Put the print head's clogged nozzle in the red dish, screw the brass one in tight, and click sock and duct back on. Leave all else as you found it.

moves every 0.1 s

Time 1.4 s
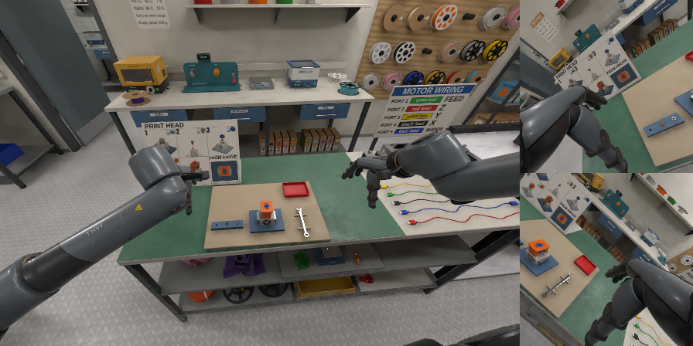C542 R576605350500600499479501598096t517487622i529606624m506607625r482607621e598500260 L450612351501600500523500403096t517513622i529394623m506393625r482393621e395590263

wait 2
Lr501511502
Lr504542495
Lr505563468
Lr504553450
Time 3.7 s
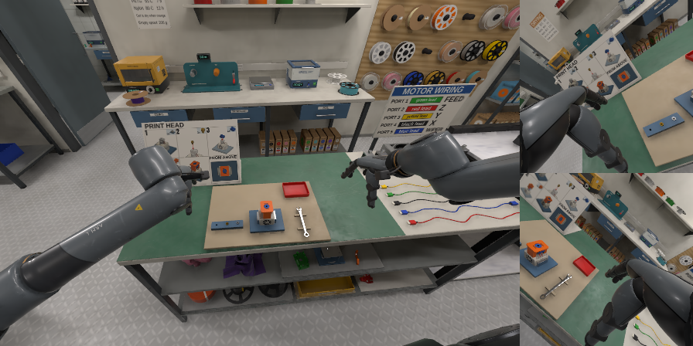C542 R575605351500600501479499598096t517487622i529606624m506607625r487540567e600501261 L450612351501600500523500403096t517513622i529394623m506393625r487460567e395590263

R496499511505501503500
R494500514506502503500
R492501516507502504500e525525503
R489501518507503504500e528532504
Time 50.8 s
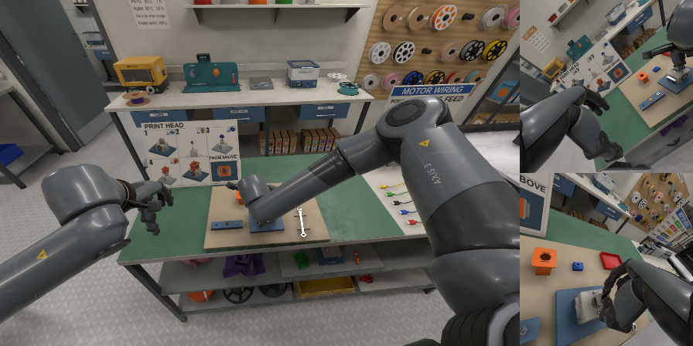C542 R511645365499600500551500586000t516535607i525555609m506544570r487541562e566543322 L440603326500600500507500400068t517496624i527411625m506410625r487460566e381585240

R497500501500440500500m500500497r500500497
R497500501500440500500i499490494m500500497r500500497
R496500501500441500500
R495500500501441500500m500500497r500501497e530504487
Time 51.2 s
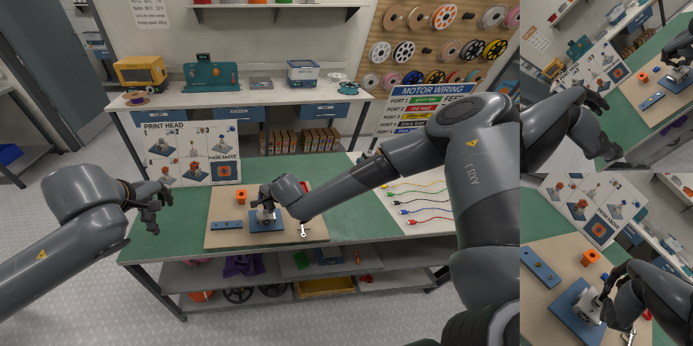C542 R510645365500600499465501594000t516535607i525555609m506544567r487541559e582540316 L440603326500600500507500400068t517496624i527411625m506410625r487460566e381585239

R496501500501440500500e517501492
R495500499500440500500
R495500499500441500500m500501498r500501499
R495500499500441500500e474502512
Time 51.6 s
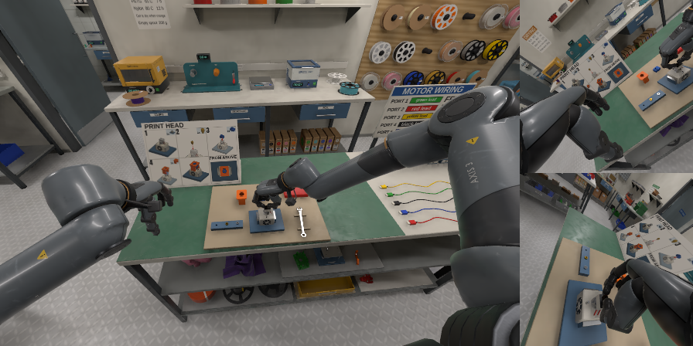C542 R509645366500600500405500531000t515534607i525554609m506545564r487542557e583537316 L440603326500600500507500400068t517496624i527411625m506410625r487460566e381585239

R495499498500440500500e477520513
R496499498499441500500e480535512
R498500498499442499500e471539513
R499500498500442499500
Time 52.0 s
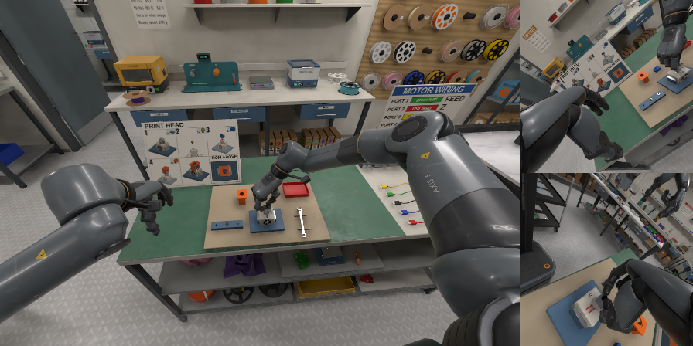C542 R509644365500600500416500445000t516534607i525554609m506545563r486542557e572549321 L440603326500600500507500400068t517496624i527411625m506410625r487460566e381585239

R499500498500441499500
R499500498500456499500e461523506
R499500500499481500500 L501500500
R500500500
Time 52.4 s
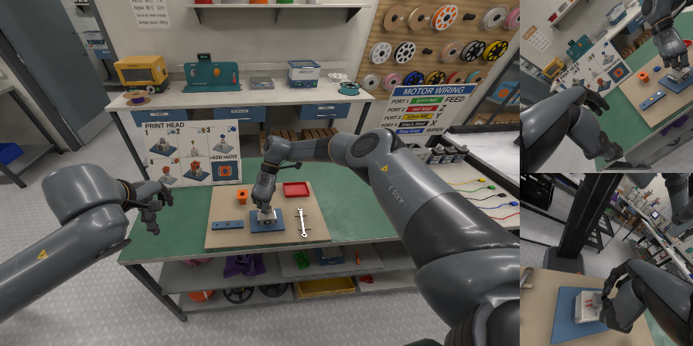C542 R509644364500600500454500411000t516534607i525554609m506545563r486542557e558558324 L441603326500600500507500400068t517496624i527411625m506410625r487460566e382585239

hold
R499500500t504508497i500493496
Rt502504499i500497498
R499499500501500500500t500499500i500501500
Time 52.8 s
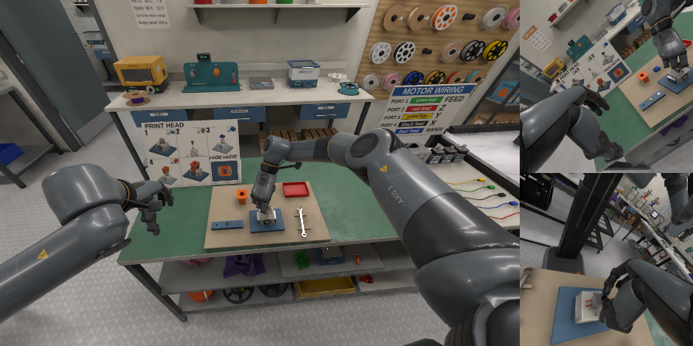C542 R509644365500600500454500411000t516534608i525554609m506545563r486542557e558558324 L441603326500600500507500400068t517496624i527411625m506410625r487460566e382585240

hold
R500499500t500498500i500502500
R500499500500506500500t500497500i500503500
R500499501500515500500t500496500i500506500m500500502r500499502
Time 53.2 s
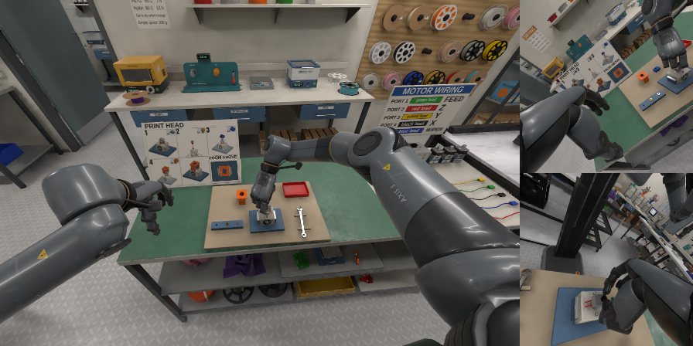C542 R509643365501600500449501414003t516531607i525556609m506545564r486542557e559557324 L441603326500600500507500400068t517496624i527411625m506410625r487460566e382585240

R500500502500529500500t501495500i501508500m500499505r500499505
R500500502500544501500t501498500m500498507r500499505
R501499501500552501500m500499507r500499506
R502499501500554501500m500500506r500499505e544478486 L500499499
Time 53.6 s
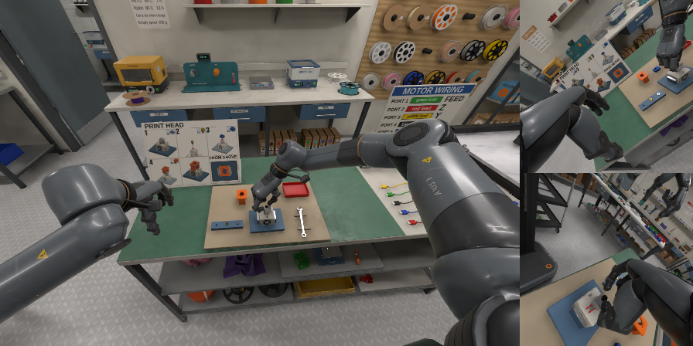C542 R509644365501600500407501463008t517529607i525563609m506543571r487541563e574552321 L440603326500600500507500400068t517496624i527411625m506410625r487460566e381585239

R501499501500555501500r500499504
R501499501500556501500m500500503
R501500500501555501500r500500501
R500500499501554501500m500500501r500500501
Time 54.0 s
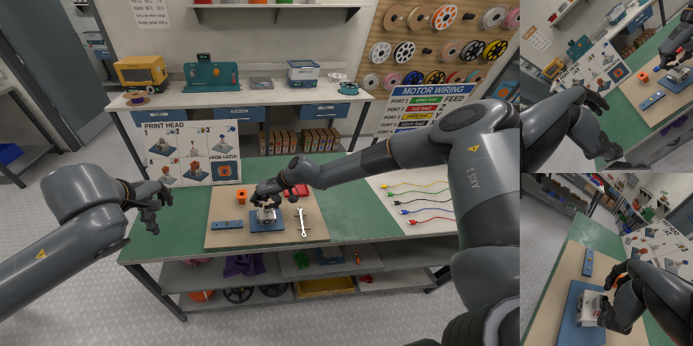C542 R509644365501600499410501543008t517529607i525564609m506543575r487540566e585542316 L440603326500600500507500400068t517496624i527411625m506410625r487460566e381585240

R500500499500554501500
R501499500501555501500e474471504
R502500500501555500500e481489505
R505501498500555499500e492511506
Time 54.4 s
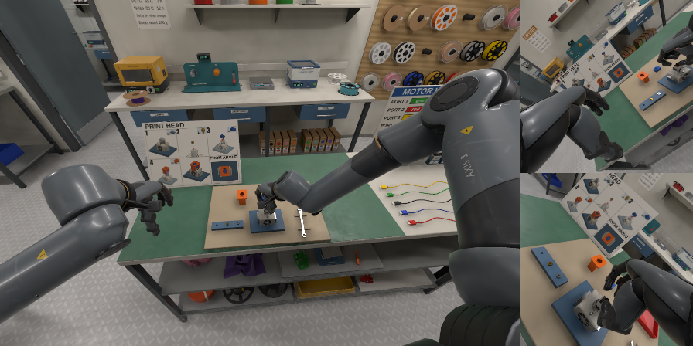C542 R510644366498600499469500595009t517529607i525564609m506543575r487540567e578532317 L440603326500600500507500400068t517496624i527411625m506410625r487460566e382585240

R505502497500555499500e497529508
R504501497499555499500e487532511
R502501497499555499500e474522512
R500500497500555499500
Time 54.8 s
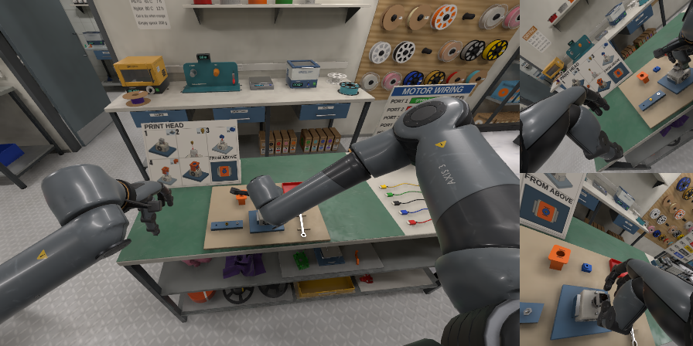C542 R511644365498600500548501588009t517529607i525564609m506543575r487540567e572543321 L440603326500600500507500400068t517496624i527411625m506410625r487460566e381585239

R498500497500555498500e464515509
R498499497499555499500
R499499498499555499500e466519505
R500500498499554499500e466515503
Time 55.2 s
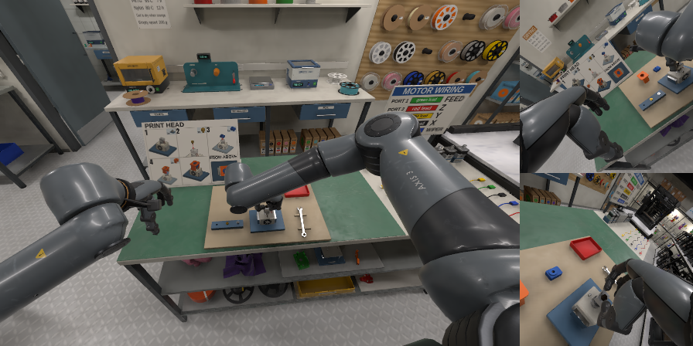C542 R511644364499600500597501525009t517529607i525564609m506543575r487540567e559550324 L440603326500600500507500400068t517496624i527411625m506410625r487460566e382585240

R499500498499540499500
R498500498499519500500
hold
hold
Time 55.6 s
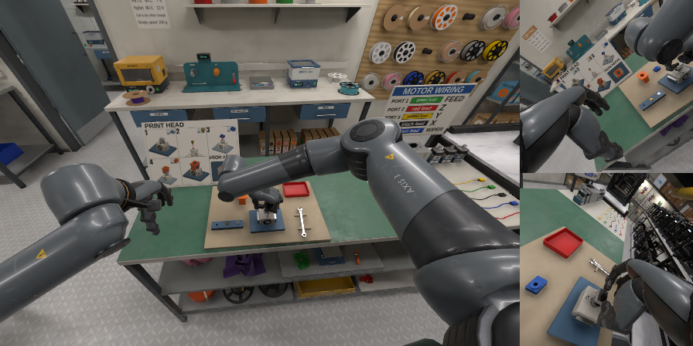C542 R511644363499600500600501499009t517529607i525564609m506543575r487540567e553553324 L440603326500600500507500400068t517496624i527411625m506410625r487460566e382585239

hold
hold
Rt501503500i500497500
Rt500505500i499495500
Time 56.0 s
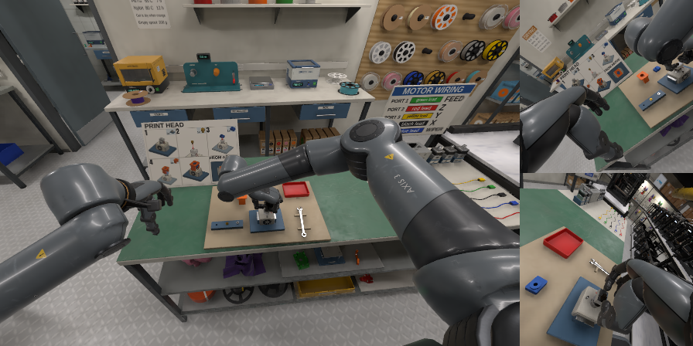C542 R511644363499600500600501499007t517530607i525562609m506543575r487540567e553553324 L440603326500600500507500400068t517496624i527411625m506410625r487460566e382585239

R500500500500499500500
Rt500503500i500495500
R501501500500498500500t500502500i499495500
R500501500500497500500t500502500i499495500
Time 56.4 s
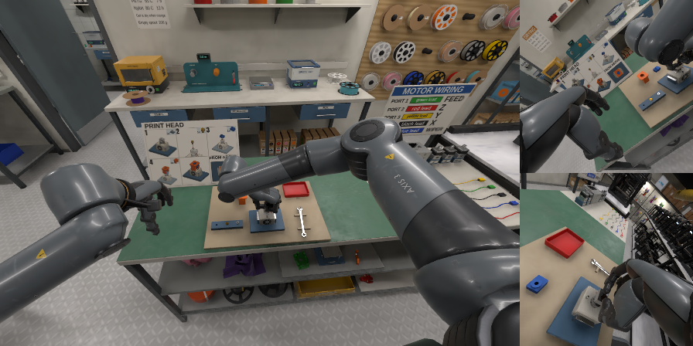C542 R511644363499600500600501501000t517534607i525556609m506543575r487540567e553553324 L440603326500600500507500400068t517496624i527411625m506410625r487460566e382585240

R500500500500491500500t500503500i499495500
R500500500501483500500t500500499i500498499e505491500
R500501501501467500500t501502498i500497497m500500498r500500498
R500501502500453500500i500497497m500500497r500500497
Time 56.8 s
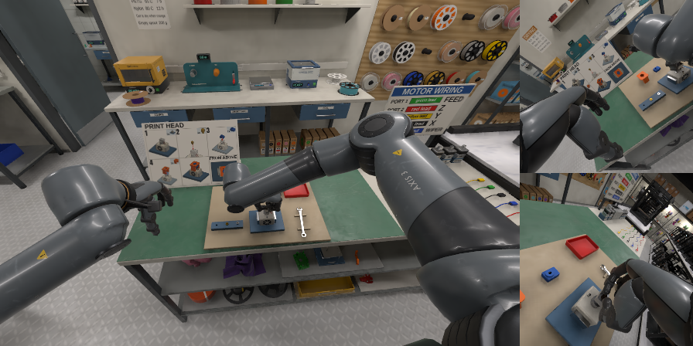C542 R511645364500600500593500537000t517535607i525555609m506544574r487540566e556550324 L440603326500600500507500400068t517496624i527411625m506410625r487460566e382585239

R500501502500447500500t501504499i500495498e528482496
R499501502501446500500m500500497r500501498
R498501502501446500500r500501498e533484492
R498501501500446500500t501504499i499494497m500500497r500501498
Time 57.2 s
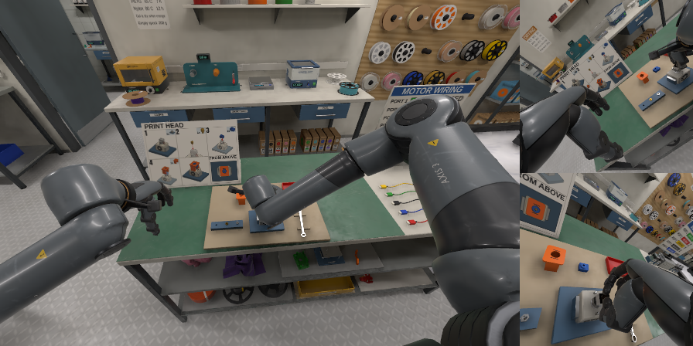C542 R511644365500600500537500593000t517535607i525555609m506544571r487541563e569542322 L440603326500600500507500400068t517496624i527411625m506410625r487460566e381585240

R497501501500445500500t501505498i499493496r500500498
R497501501500446500500t502505498m500500497r500500498e538502486
R497501500500446500500
R497501500500446500500t503507497i499491495m500501498r500501498
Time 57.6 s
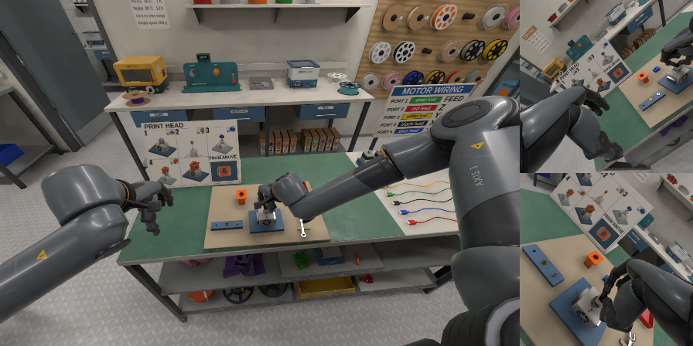C542 R510644365500600500457500590000t516535607i525555609m506544568r487541561e584541316 L440603326500600500507500400068t517496624i527411625m506410625r487460566e381585239

R496501500500446500500
R496501500500446500500t503508497i499490495m500501498r500501498
R496501499500446500500e481494508
R496501499500446500500t503509496i499490494m500500497r500501498e477503511
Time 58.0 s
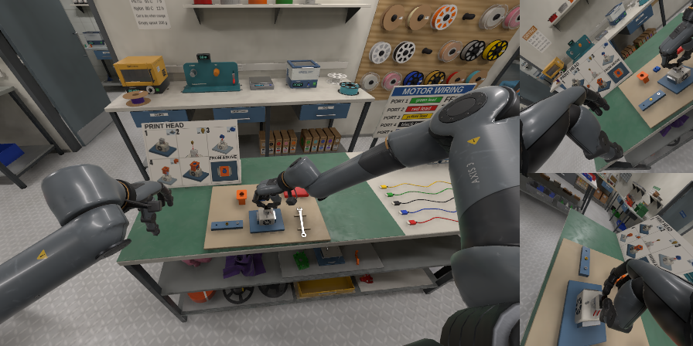C542 R509644366500600501405500531000t516534607i525554610m506545566r487542558e583537316 L440603326500600500507500400068t517496624i527411625m506410625r487460566e381585239

R496500498499446500500e479518512
R496500498499446500500e481532512
R497501498500446499500e475534512
R498501498500447499500
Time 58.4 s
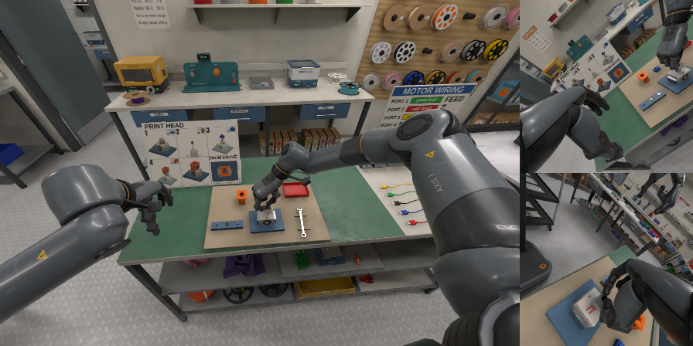C542 R509644365500600501413500452000t516534607i525554609m506545564r486543557e574548321 L440603326500600500507500400068t517496624i527411625m506410625r487460566e381585239

R498500498500447499500
R499500498500450500500e458526507
R499500499499469500500 L501500500
hold
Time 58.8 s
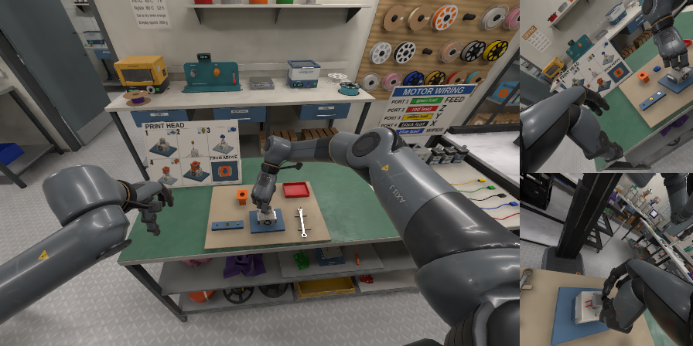C542 R509644364501600500454500411000t516534607i525554609m506545564r486543557e559557323 L441604326500600500507500400068t517496624i527411625m506410625r487460566e382585239

hold
hold
R499500500500500500500t503508497i500493495r500500499
Rt501503499i500498498r500500499
R499500500501499500500t500499500i500501500r500500501
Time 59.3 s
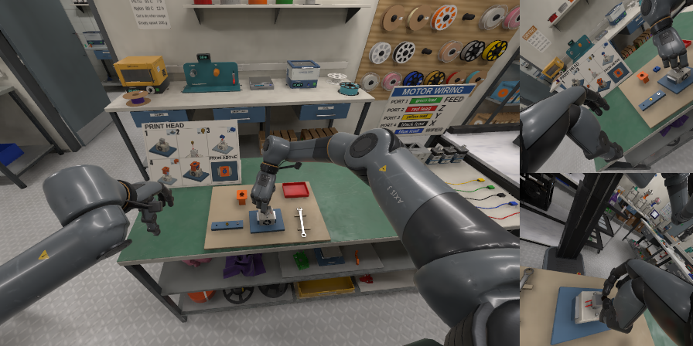C542 R509644364501600500454500411000t516534607i525554609m506545564r486543557e558558324 L441604326500600500507500400068t517496624i527411625m506410625r487460566e382585239

R499499500501501500500t500498500i500501500r500500501
R500499500500509500500t500497500i500502500
R500500501500520501500t500497500i500503500
R501500502500536501500t501494500i501509500m500499504r500499503
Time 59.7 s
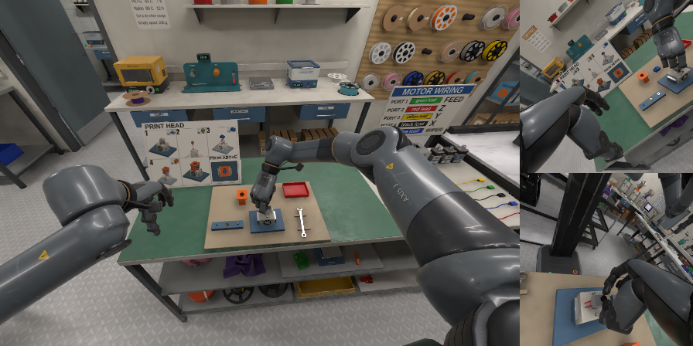C542 R509644365501600500442501419002t516531607i525556609m506545564r486543557e562556323 L441604326500600500507500400068t517496624i527411625m506410625r487460566e382585239

R501500502500548500500t501496500m500499507r500498506
R501499502500553501500t501499500m500499507r500498507e545480488
R501499501500555501500m500500506
R502499501500555501500m500500505r500499503
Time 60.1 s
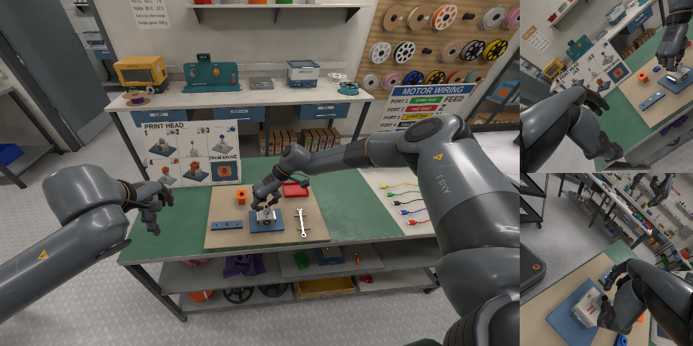C542 R509644365501600499402501481008t517529607i525564609m506543571r487541564e579548319 L440603326500600500507500400068t517496624i527411625m506410625r487460566e381585239

R501499501501555501500r500500502
R501500500501555501500
R501500499500555501500r500500501
R501500499500555501500e478468502
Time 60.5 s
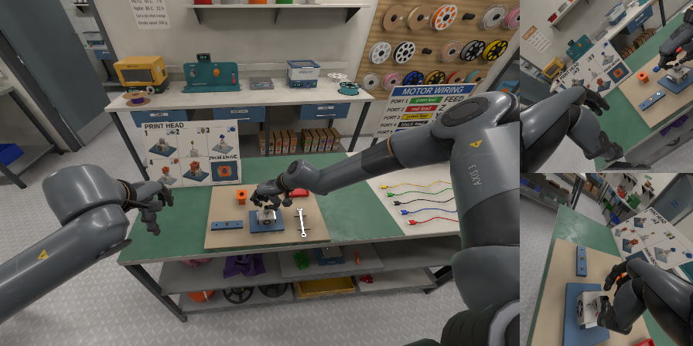C542 R509644365500600499419501558008t517529607i525564609m506543575r487541566e583537316 L440603326500600500507500400068t517496624i527411625m506410625r487460566e381585240

R501499500501555501500e477480504
R503500500501555499500e488501505
R504501499500555499500e496521507
R505502496499554499500e488526510
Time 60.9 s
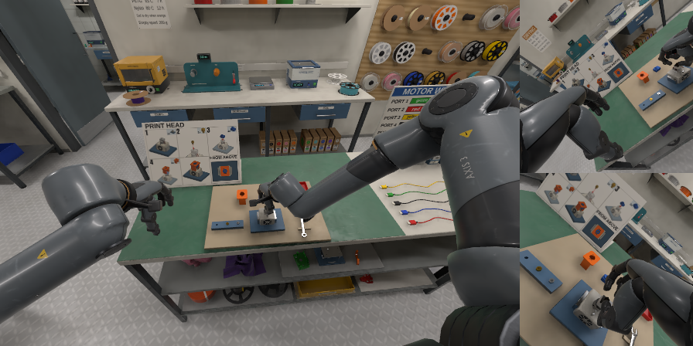C542 R510644366498600500487500599008t517529607i525564609m506543575r487540567e579536318 L441603326500600500507500400068t517496624i527411625m506410625r487460566e382585240

R504501497499555499500e474518512
R501500497500555499500e466514512 L499500500
R499500497500554498500
R499500497499555498500e464515508
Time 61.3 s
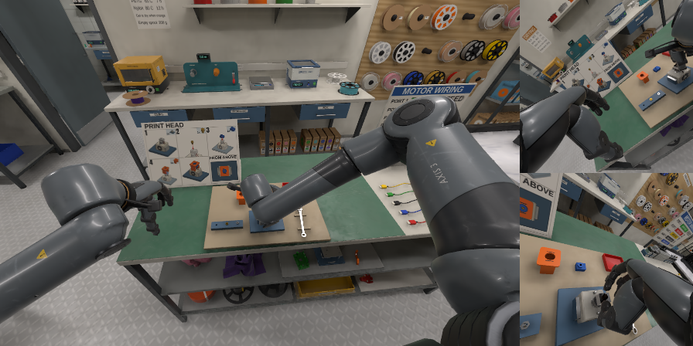C542 R511644364499600500563501578008t517529607i525564609m506543575r487540567e567544322 L440603326500600500507500400068t517496624i527411625m506410625r487460566e382585240

R499500498499555499500
R499500498500554499500
R499500498499551499500e471512501
R499499498499533500500
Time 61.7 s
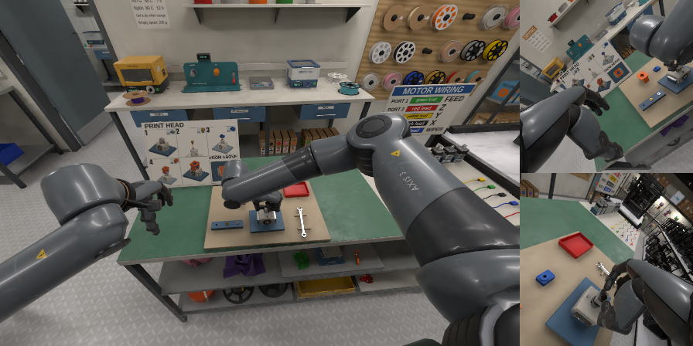C542 R511644363499600500600501509008t517529607i525564609m506543575r487540567e554550324 L440603326500600500507500400068t517496624i527411625m506410625r487460566e381585239

R498498499
hold
hold
hold
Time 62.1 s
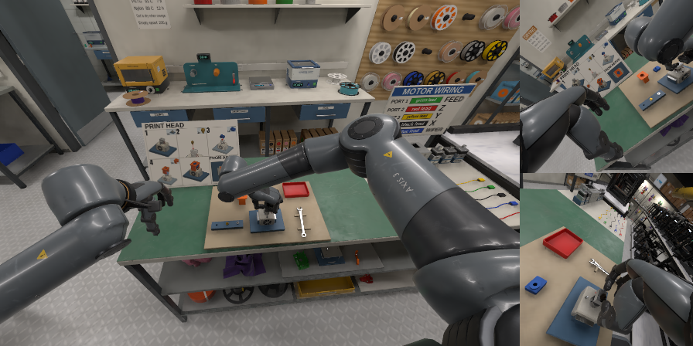C542 R511644363499600500600501499008t517529607i525564609m506543575r487540567e552551324 L440603326500600500507500400068t517496624i527411625m506410625r487460566e382585240

hold
R499500501
R500500501
hold
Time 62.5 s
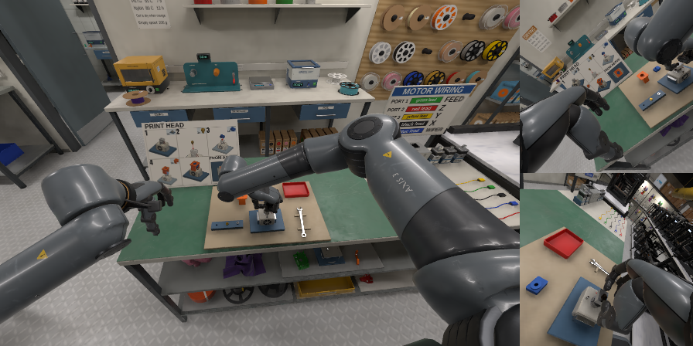C542 R511644363499600500600501499008t517529607i525564609m506543575r487540567e552551324 L440603326500600500507500400068t517496624i527411625m506410625r487460566e382585239

hold
R500500500500498500500t500504500i499495499
R500500500500497500500
R500501500500497500500t500504500i499495500
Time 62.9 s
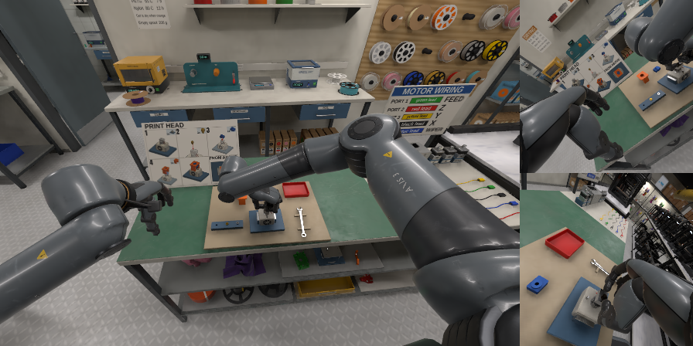C542 R511644364499600500600501501004t517531607i525560609m506543575r487540567e552551324 L440603326500600500507500400068t517496624i527411625m506410625r487460566e382585239

Ri499495500
R500501500500499500500t500502500
R500500500500497500500t500502500i499495500
R500500500500491500500t500500501i500497500
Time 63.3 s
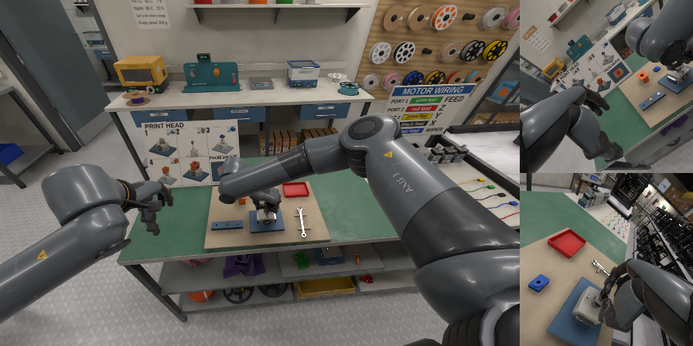C542 R511644364500600500600500504000t517534607i525556609m506543575r487540567e552551324 L440603326500600500507500400068t517496624i527411625m506410625r487460566e382585239

R500500500500483500500t501501499i500497498r500500499
R500501501501468500500t501502498m500500498r500500498
R500501502501454500500t501505498i500495497m500500497r500500497e520483498
R500500502500447500500t500504499r500500497
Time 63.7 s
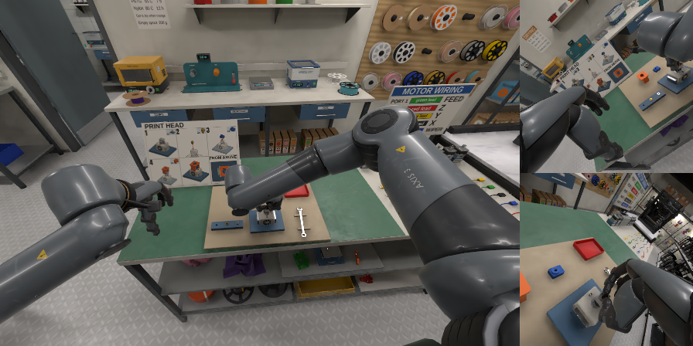C542 R511644364500600500588500548000t517534607i525555608m506543573r487540565e558546324 L440603326500600500507500400068t517496624i527411625m506410625r487460566e382585239

R499500502500446500500m500500497e531482494 L500500500
R499501502500446500500t501504499r500501498
R498501501500446500500i499494497m500500497r500501498
R498501501500446500500t502505498r500501498
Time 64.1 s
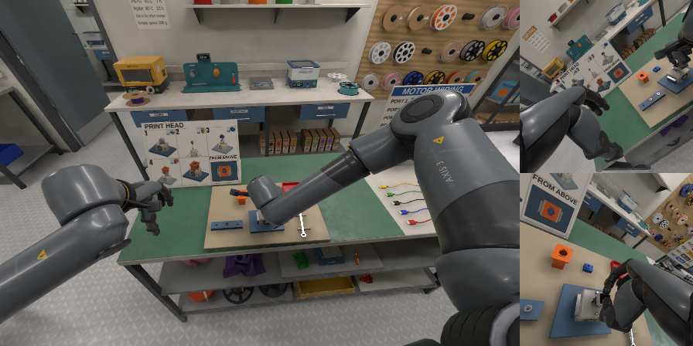C542 R511644365500600499525500597000t517535607i525555609m506543570r487541562e573540320 L440603326500600500507500400068t517496624i527411625m506410625r487460566e381585239

R498501501500446500500e543506485
R497501501500447500500t502506497i500492496m500501498r500500498
R497501501500447501500
R497501500500446501500t502508497i499492495m500500498r500501498
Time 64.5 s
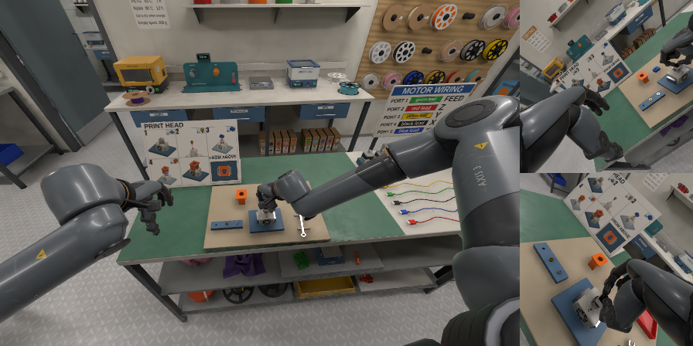C542 R510644366500600499447501585000t516534607i525555609m506544567r487541560e586540315 L440603326500600500507500400068t517496624i527411625m506410625r487460566e381585239

R497500500500446500500i499491495m500500497r500501498
R496500500500446500500t502509496r500501498e479490508
R496500500500447500500e477503511
R496500500500447500500e480519512
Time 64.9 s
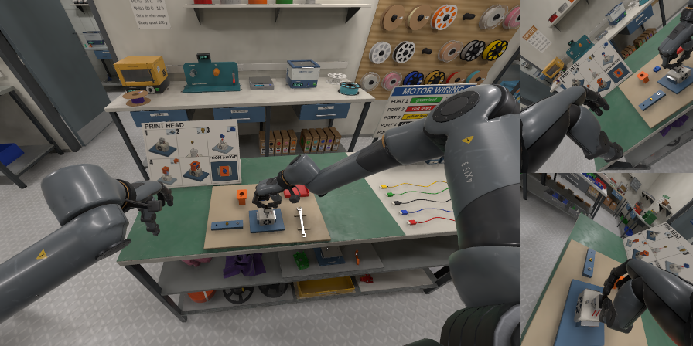C542 R509644366500600500402500520000t516534607i525554609m506544565r486543558e580538317 L440603326500600500507500400068t517496624i527411625m506410625r487460566e381585239

R497500500500446500500e481531512
R497500499500447500500e476535512
R498500499499447499500
R498500499500447499500t503510496m500501499r500500499
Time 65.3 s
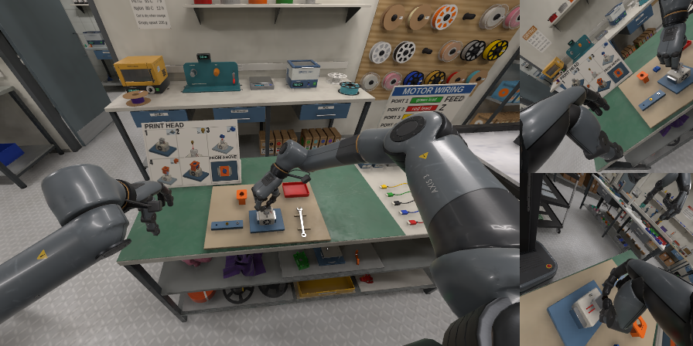C542 R509644365500600500418500443000t516534607i525554609m506544564r486543557e569550322 L440603326500600500507500400068t517496624i527411625m506410625r487460566e381585239

R498500499500451499500
R498500500500469500500e471517503
R498500501500489500500
hold
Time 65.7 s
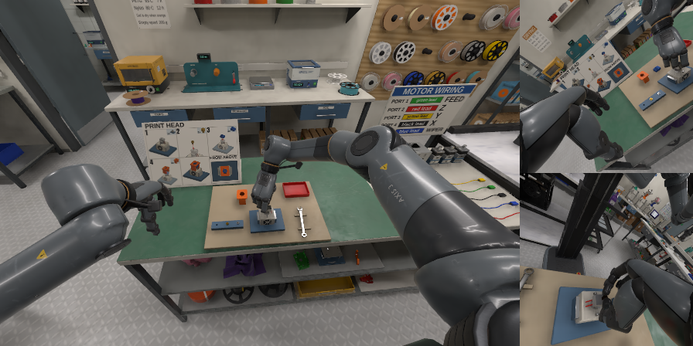C542 R509643365500600500454500411000t517534608i525554609m506545564r486543556e558556324 L440603326500600500507500400068t517496624i527411625m506410625r487460566e382585239

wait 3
R499500501500500500500t501505498i499495497
Rt500501500i500499500
Rt500499500i500501500
R499500501500501500500t500498500i500502500
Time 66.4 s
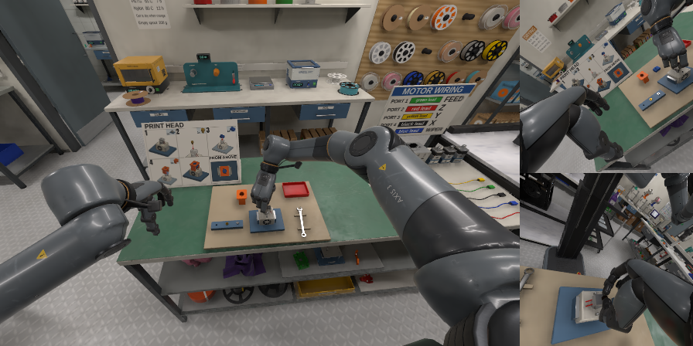C542 R509643365501600500454500411000t516534608i525555610m506545564r486543556e557557324 L440603326500600500507500400068t517496624i527411625m506410625r487460566e382585240

R499500501500509500500t500497500i500503500
R499500501500520500500t500496500i500503500
R501500501500535501500t501494500i501508500m500499504r500499504
R501500501500548501500t501497500m500498507r500498506
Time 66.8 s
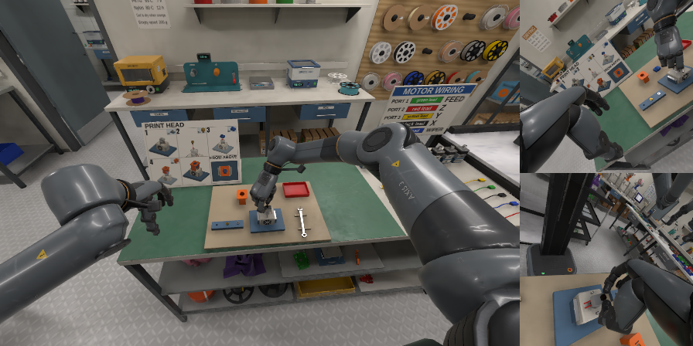C542 R509644365501600500430501429006t517530608i525559610m506545564r487542557e565554323 L441603326500600500507500400068t517496624i527411625m506410625r487460566e382585239

R502499501500554501500m500498507r500498508
R502499501500555501500t500501500m500500506
R501499501501555501500i500500499m500501505r500500504
R501500500501554501500
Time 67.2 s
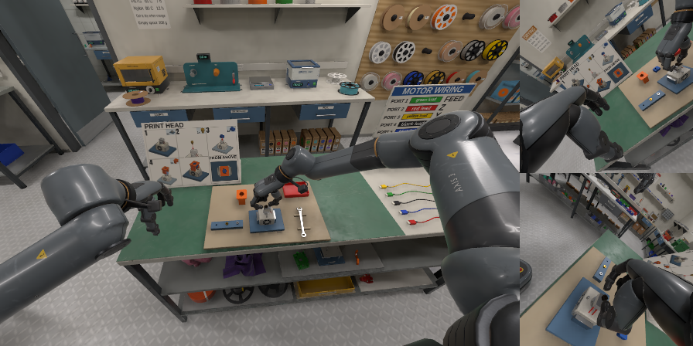C542 R509644366501600500400501502009t517529608i525564609m506544573r487540565e582546318 L440603326500600500507500400068t517496624i527411625m506410625r487460566e381585239

R501500499500554501500m500500502
R501500499500555501500r500500501
R501500499500554501500e479468502
R501500500501554501500e479481504
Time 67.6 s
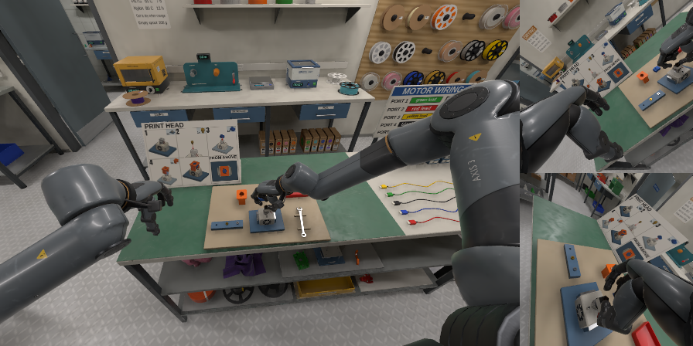C542 R509644366499600499432500574008t517529608i525564609m506544575r487540567e581534316 L440603326500600500507500400068t517496624i527411625m506410625r487460566e381585239

R503501499500555499500e489502505
R505502498500555499500e496522507
R505502496499555499500e488525510
R503501496499555499500e474518512
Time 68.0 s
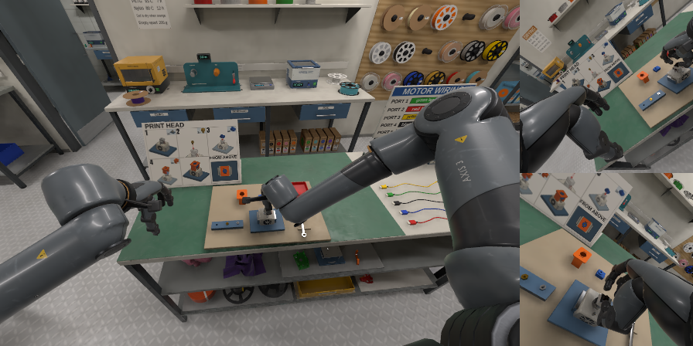C542 R511644365498600500508501600008t517529608i525564609m506544575r487540567e577539319 L440603326500600500507500400068t517496624i527411625m506410625r487460566e381585240

R501501497499555499500e466513512
R499500497500555498500
R498500497500554498500
R499500497499554499500e466518506
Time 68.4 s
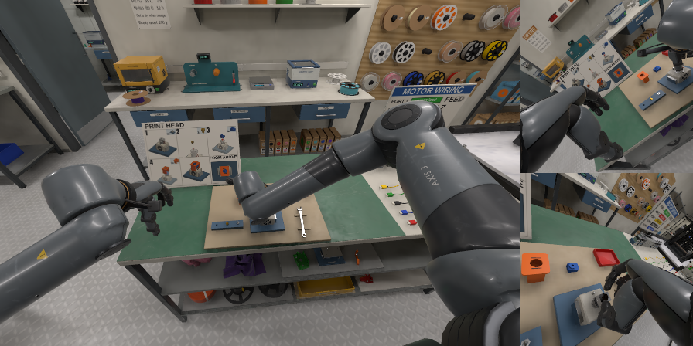C542 R511644364499600501578500563008t517529608i525564609m506544575r487540567e564546323 L441603326500600500507500400068t517496624i527411625m506410625r487460566e382585240

R500500497499555500500
R499500498499551500500e469513502
R499500498499532499500
R498499499
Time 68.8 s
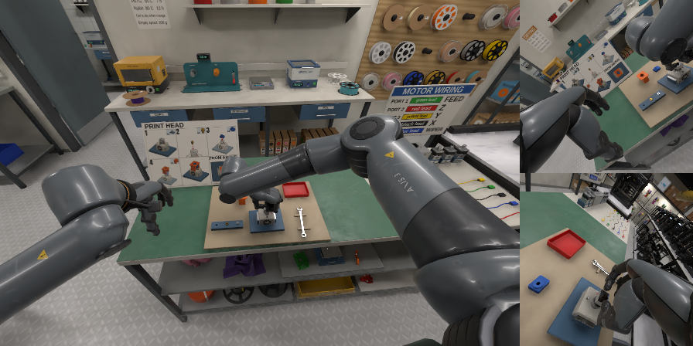C542 R511644363499600501600501500008t517529608i525564609m506544575r487540567e552551324 L440603326500600500507500400068t517496624i527411625m506410625r487460566e382585239

hold
R500500500500500500500
hold
Rt500502500i500498500
